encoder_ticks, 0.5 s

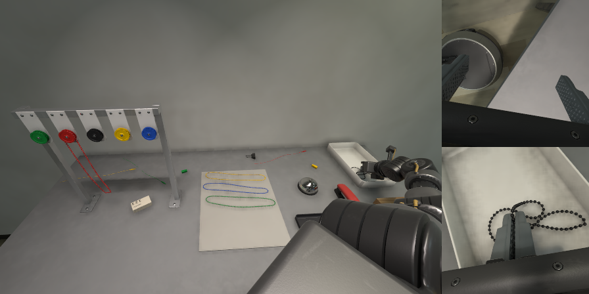R joints 148 125 -107 41 -44 -15 -139, 138 -990 37, 43 -61 -67, -82 -58 0, 3. L joints 135 46 -130 123 -70 22 -130, 440 340 255, 0 0 -100, 94 -34 0, 110. Torso joints 729. Base. Camera 115 -58 639, 60 -53 -60, -67 -75 0
3732,3473,835,2518,1552,1882,470,3,3580,2571,573,3444,1253,2301,568,110,729,0,0,2048

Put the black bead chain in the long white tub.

3733,3472,834,2517,1552,1883,469,26,3580,2571,573,3444,1253,2301,568,110,729,0,0,2048
